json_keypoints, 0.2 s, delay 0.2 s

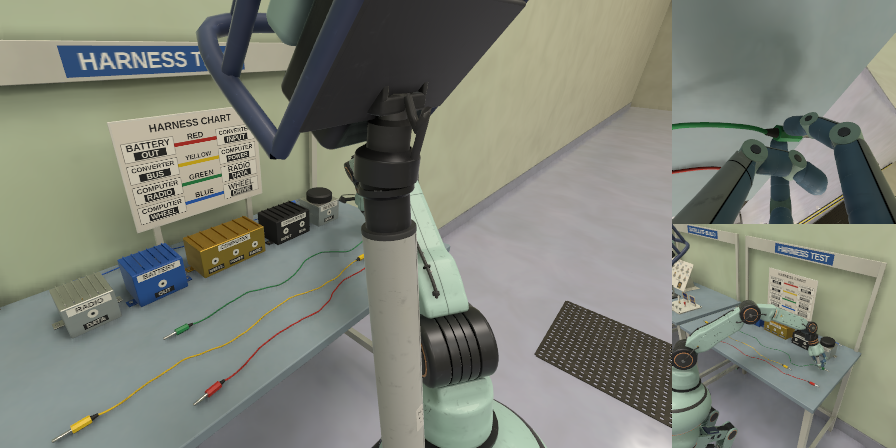R 509 -482 51, 5 -46 -88, 7 -88 47, 19, tips 0 28 101, 12 1 142, -13 1 142. Base. Camera -201 460 638, 61 -64 -46, -71 -70 2
{"arm": {"points": [503.4, -426.5, 157.0, 507.8, -464.9, 41.7, 510.5, -499.5, 60.1], "thumb": [0.0, 27.9, 101.5], "index": [12.1, 1.5, 141.8], "middle": [-12.8, 1.3, 142.2]}, "base": [0.0, 0.0, 0.000]}

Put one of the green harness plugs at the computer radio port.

{"arm": {"points": [495.4, -348.2, 174.1, 513.3, -389.7, 62.3, 521.4, -409.9, 73.8], "thumb": [0.0, 27.9, 101.4], "index": [-8.6, -0.4, 130.1], "middle": [8.3, -0.9, 130.9]}, "base": [-0.2, 0.2, 0.000]}
